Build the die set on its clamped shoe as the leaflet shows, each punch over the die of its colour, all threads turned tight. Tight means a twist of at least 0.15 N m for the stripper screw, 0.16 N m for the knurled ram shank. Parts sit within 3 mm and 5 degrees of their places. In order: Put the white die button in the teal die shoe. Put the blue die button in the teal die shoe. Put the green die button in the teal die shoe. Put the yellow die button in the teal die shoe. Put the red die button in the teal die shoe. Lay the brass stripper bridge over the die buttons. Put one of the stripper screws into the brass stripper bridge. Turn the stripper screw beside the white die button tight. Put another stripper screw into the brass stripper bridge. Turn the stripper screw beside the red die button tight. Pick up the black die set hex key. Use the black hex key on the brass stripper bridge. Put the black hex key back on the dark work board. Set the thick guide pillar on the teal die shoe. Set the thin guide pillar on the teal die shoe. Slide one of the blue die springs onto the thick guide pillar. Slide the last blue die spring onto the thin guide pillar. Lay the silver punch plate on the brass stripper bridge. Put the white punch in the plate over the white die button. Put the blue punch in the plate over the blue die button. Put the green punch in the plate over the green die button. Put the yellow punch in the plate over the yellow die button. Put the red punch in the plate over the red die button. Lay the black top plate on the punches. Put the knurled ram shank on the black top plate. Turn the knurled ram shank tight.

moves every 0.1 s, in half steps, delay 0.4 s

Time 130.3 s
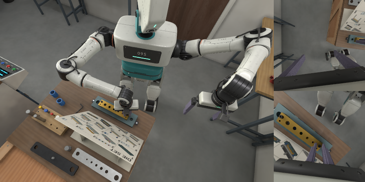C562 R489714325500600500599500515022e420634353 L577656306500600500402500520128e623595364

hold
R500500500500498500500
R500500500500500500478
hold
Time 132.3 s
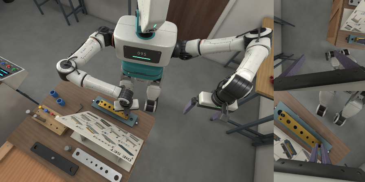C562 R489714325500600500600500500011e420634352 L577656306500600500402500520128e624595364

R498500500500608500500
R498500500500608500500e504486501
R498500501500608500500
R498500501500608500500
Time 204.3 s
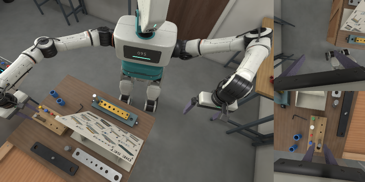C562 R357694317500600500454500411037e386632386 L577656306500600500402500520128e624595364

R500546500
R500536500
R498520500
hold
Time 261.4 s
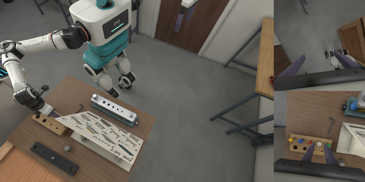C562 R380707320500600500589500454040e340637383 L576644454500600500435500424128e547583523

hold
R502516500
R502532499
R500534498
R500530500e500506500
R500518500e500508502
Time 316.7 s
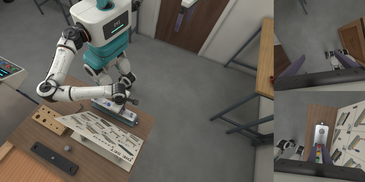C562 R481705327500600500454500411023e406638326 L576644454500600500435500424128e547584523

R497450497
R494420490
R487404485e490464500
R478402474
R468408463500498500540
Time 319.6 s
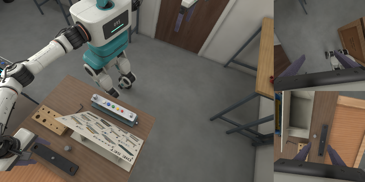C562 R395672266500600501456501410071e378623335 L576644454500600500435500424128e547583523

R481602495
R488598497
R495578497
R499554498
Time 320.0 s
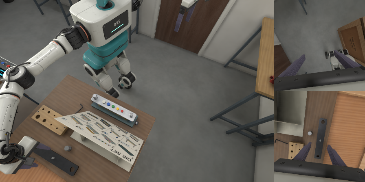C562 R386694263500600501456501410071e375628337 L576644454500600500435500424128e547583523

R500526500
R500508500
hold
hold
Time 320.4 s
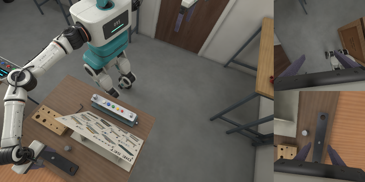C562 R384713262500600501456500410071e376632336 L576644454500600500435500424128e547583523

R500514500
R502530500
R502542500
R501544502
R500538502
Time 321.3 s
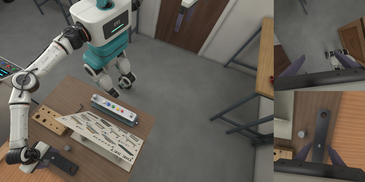C562 R384723263500600501456500410071e379634334 L576644454500600500435500424128e547583523

R500498500500500500460
R500500500500500500460
R500500500500500500460
hold
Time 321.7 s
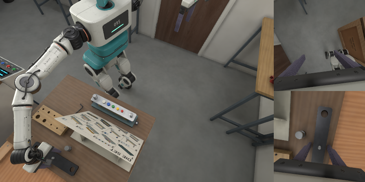C562 R384728263500600500456500410071e381636333 L576644454500600500435500424128e547583523

R500500500500500500460
R500500500500500500490
R500500500500500500490
R500500500500500500490
hold
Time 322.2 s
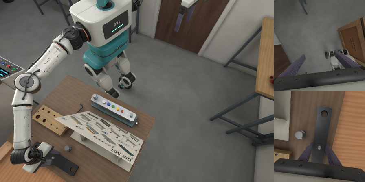C562 R384728263500600500456500410054e381635333 L576644454500600500435500424128e547583523

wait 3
R500474498
R500446498
R504416501500498498500
R508396500498494500500
R513388499498490500500
R515390497500484498500
R521392497502480499500e512476495
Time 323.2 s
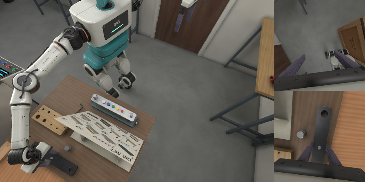C562 R384723262499600501456500410054e379634334 L576644454500600500435500424128e547583523

R527392498500476500500e518470492
R533394500500470500500e523468491
R537396499500464500500e531466489
R545398501500458500500
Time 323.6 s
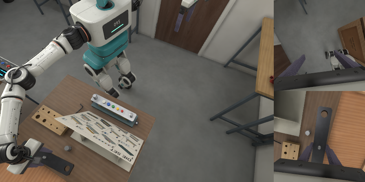C562 R386700262500600500463500407054e375630337 L576644454500600500435500424128e547583523

R549400504500452502500
R555406509500444500500
R562410515500438500500
R567418520500434500500
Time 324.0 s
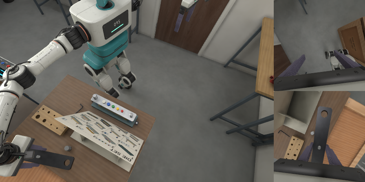C562 R393677262500600500485500401054e380623334 L576644454500600500435500424128e547583523

R570426527500430500500
R570438536500426500500e517468504
R570448542500426500500e505466512
R570460550500428500500e497470512
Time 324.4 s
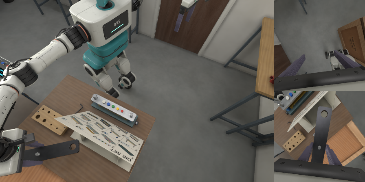C562 R405656264500600500527500404054e388615332 L576644454500600500435500424128e547583523

R569470556500428500500e493476511
R567480562500426498500e492484508
R568488568500426498500e490492508
R566498576502428500500
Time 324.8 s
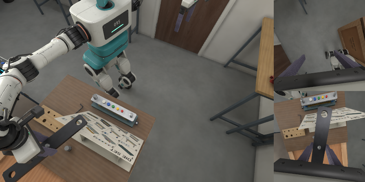C562 R420643271499600500574500433054e392607333 L576644454500600500435500424128e547583523

R564508582502428500500
R562520585500430498500
R557528586500434498500
R553538585502440499500e494510499
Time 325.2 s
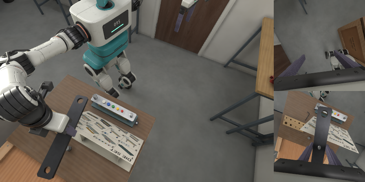C562 R435639284500600499599500484054e390604335 L576644454500600500435500424128e547583523

R550546582502444500500e499508498
R545556579502448500500e499512496
R541564576502454499500e501514494
R537572569502460499500e501516494
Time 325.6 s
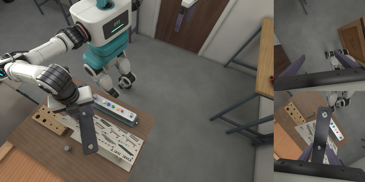C562 R449643302500600498593501537054e388607334 L576644454500600500435500424128e547583523

R532578561502464499500e506516493
R526586552502470499500e506516493
R523594543500476498500
R515598532500484498500
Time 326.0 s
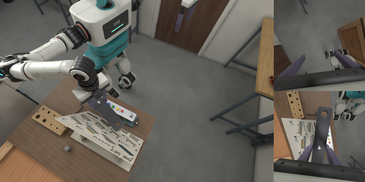C562 R459656320499600499570501571054e388609334 L576644454500600500435500424128e547583523

R511594523500490500500
R505576512502494500500
R503552505
R502524500
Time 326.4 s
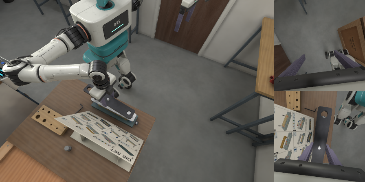C562 R465675331500600499551501586054e390612332 L576644454500600500435500424128e547583523

hold
hold
R500496500
hold
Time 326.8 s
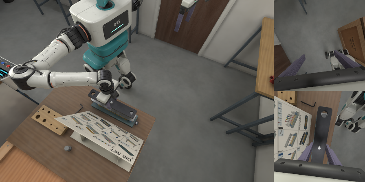C562 R466692335500600500546500589054e392617330 L576644454500600500435500424128e547583523

R500502500
R500508500
R500510500498500500500
R500506500
R500504502
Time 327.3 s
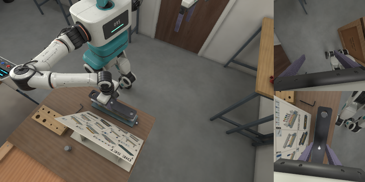C562 R466694335500600500546500589054e392617330 L576644454500600500435500424128e547583523

R500506500e502496500
R500504500500500498500e500496502
hold
R500496500
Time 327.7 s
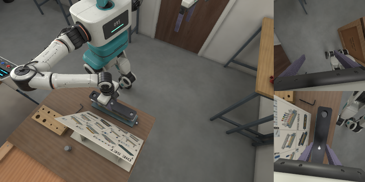C562 R466696335500600499546501589054e392618330 L576644454500600500435500424128e547583523

hold
hold
R500506500
R500514500
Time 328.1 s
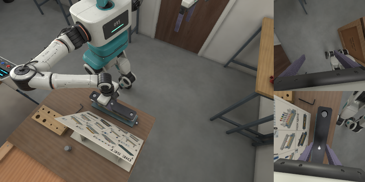C562 R466697335501600499546500589054e392618330 L576644454500600500435500424128e547583523

R500516500
R500514500
R500510500
R500506500
hold
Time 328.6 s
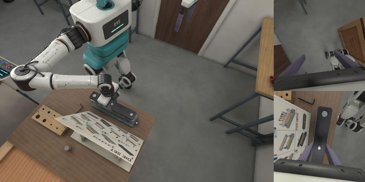C562 R466699335501600499546500589054e392618330 L576644454500600500435500424128e547583523

hold
R500502500500500500510
R500502500500500500509
hold
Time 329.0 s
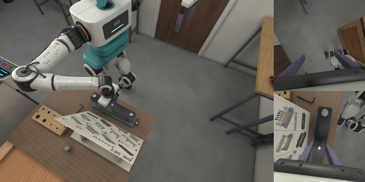C562 R466702335501600499546500589054e392619330 L576644454500600500435500424128e547583523

hold
hold
hold
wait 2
R500476500
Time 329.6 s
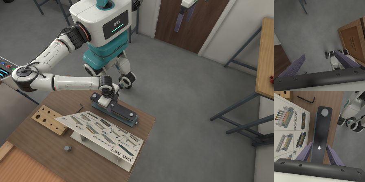C562 R466702334501600499546500589063e392619330 L576644454500600500435500424128e547583523

R499450498500502500500
R491426485500508500500
R482412471501514502500
R474408456501520502500
R468414447501524502484
R463420442501528502500
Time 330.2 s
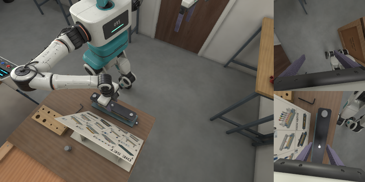C562 R466697334501600499547500588063e391618330 L576644454500600500435500424128e547583523

R457424438501532504500
R454430437501534504500
R454434435501536504500
R452442437501536502500e497484505
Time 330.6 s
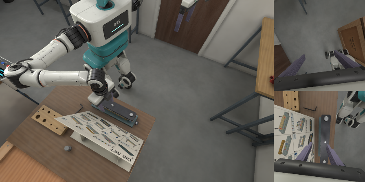C562 R461677326500600500559500581063e386617332 L576644454500600500435500424128e547583523

R451448439501536502500
R450456443501536502500
R450462444503536505500
R449470446503538503500e503482503
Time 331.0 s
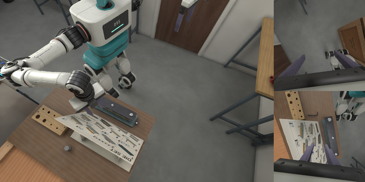C562 R451661312498600502578500563047e384615334 L576644454500600500435500424128e547583523

R450476451501538502500e498474508
R449484455501536502500e498478508
R449492457501536502500e499484506
R448502459501536502500e497494503
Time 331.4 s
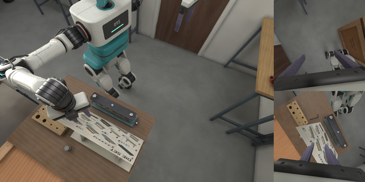C562 R440651299498600506592499540047e384613334 L576644454500600500435500424128e547583523

R448510461501536502500e495504503
R447526464502536500500e489514502
R448540469502536500500e486524499
R447560471502534500500e480540499
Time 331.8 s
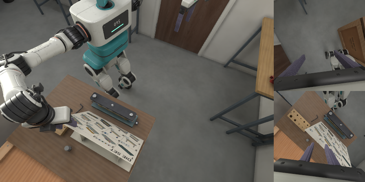C562 R428647289499600509599500512047e383608336 L576644454500600500435500424128e547583523

R451578474502532500500
R458592479502528500500
R465598485502524500500
R474602489500518498500
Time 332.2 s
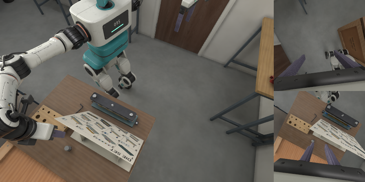C562 R417653281502599511599500484047e382611336 L576644454500600500435500424128e547583523

R479604493500514498500
R485606494500510500500
R489606495500506500500
R493604496498504500500
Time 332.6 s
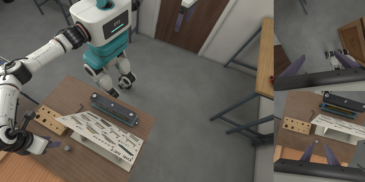C562 R407672277504599513593501463047e376621336 L576644454500600500435500424128e547583523

R495598497498504500500e500522498 Le500500502
R498578500
R498560501
R500530500
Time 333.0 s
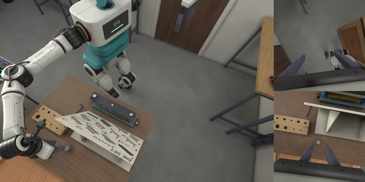C562 R403696276506599513590501456047e374627337 L576644454500600500435500424128e547583523

hold
hold
R500514500
R500532500
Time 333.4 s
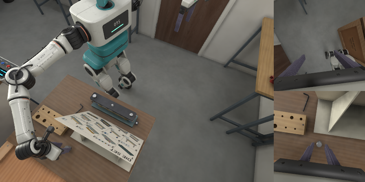C562 R403713275506599513589501454047e375631336 L576644454500600500435500424128e547583523

R500542500
R500544500
R500540500
R500530498
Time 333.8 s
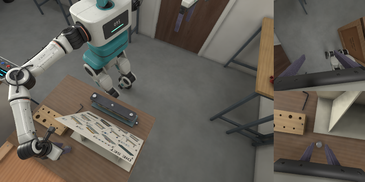C562 R403715275506599512589500454047e375631336 L576644454500600500435500424128e547583523

R500516500
hold
hold
R500500498500500500460
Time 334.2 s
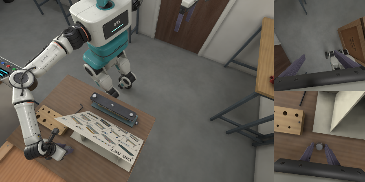C562 R403724275506599512589500454047e378632335 L576644454500600500435500424128e547583523

R500500498500500500460
R500500500500500500460
R500500500500500500465
R500500500
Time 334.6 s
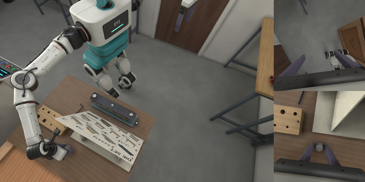C562 R402726275506599512589500454047e379632334 L576644454500600500435500424128e547583523

hold
hold
hold
R500474500
R500448500
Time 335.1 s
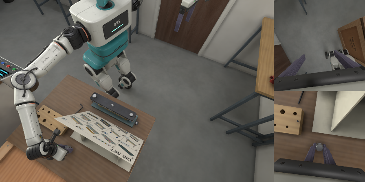C562 R403727275506599512589500454029e379632334 L576644454500600500435500424128e547583523

R504420501
R503402503
R505394503502498500500
R507394504502496500500
R511396505502494500500
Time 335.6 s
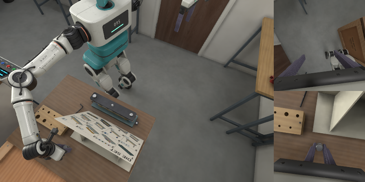C562 R402719275506599512589500454029e377632335 L576644454500600500435500424128e547583523

R517396506501494502500
R523396508501492502500
R526398511501488502500
R534402514501484502500
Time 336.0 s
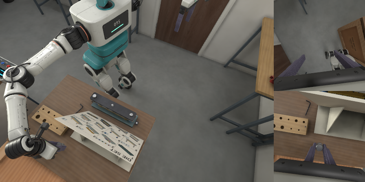C562 R404696276506599512590500456029e373630338 L576644454500600500435500424128e547583523

R541408518501482504500e534460486
R548422524501480504500e531446491
R551436527501478504500e527442498
R557450535503474505500e527450500
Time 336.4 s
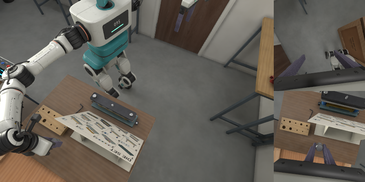C562 R409673278503599513593502463029e376625336 L576644454500600500435500424128e547583523

R567464547502470507500e524456502
R575484555501466506500
R576502562501466506500
R573520565502466507500
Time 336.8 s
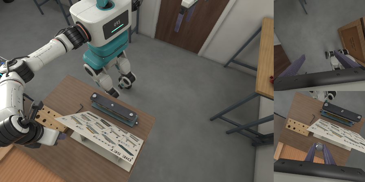C562 R420657283498599514597505478029e383615334 L576644454500600500435500424128e547583523

R570532567501466504500
R565542569501468504500e517494496
R561548570501472504500e522492495
R557554570499474504500e524496494
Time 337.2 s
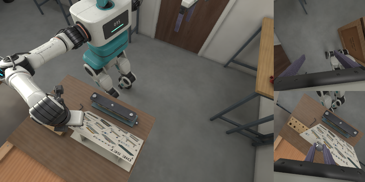C562 R436655295488598512599512503029e388608334 L576644454500600500435500424128e547583523

R553558569500474502500e529500493
R551562568500474502500e535498492
R547566567500476502500
R544570564500478502500
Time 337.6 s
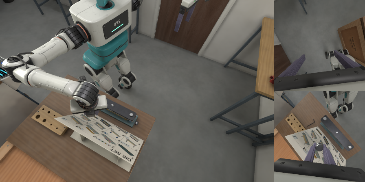C562 R450664310481598508595516526029e393607333 L576644454500600500435500424128e547583523

R541574561500480502500
R531566549500486502500
R519554531500492500500
R511534515500496498500
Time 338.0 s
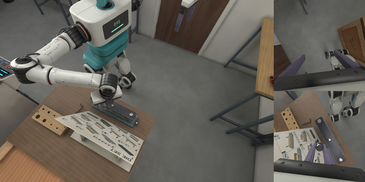C562 R460678325476597503588520544029e400606331 L576644454500600500435500424128e547583523

R505514505
hold
hold
hold
